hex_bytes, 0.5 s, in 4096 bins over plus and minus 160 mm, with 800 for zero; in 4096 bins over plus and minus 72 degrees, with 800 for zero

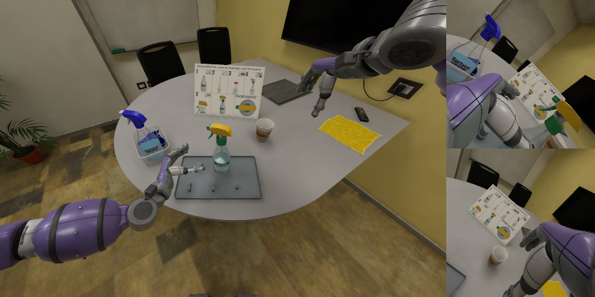R 235 214 376, -1 98 17, -8 -17 98, 84, tips 15 -3 124, 21 96 126, 4 96 126, -13 97 121. L -106 406 327, 81 14 58, 58 2 -81, 96, tips 16 12 123, 21 -105 124, 3 -106 125, -13 -106 121. Base. Head 0 48. Camera 590, 0 74 67, 100 0 0

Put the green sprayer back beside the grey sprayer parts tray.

8008008008008008001F68008008008008008008008008008008008008338027CC800800800000800800800800800800800800800800800800800800800800800
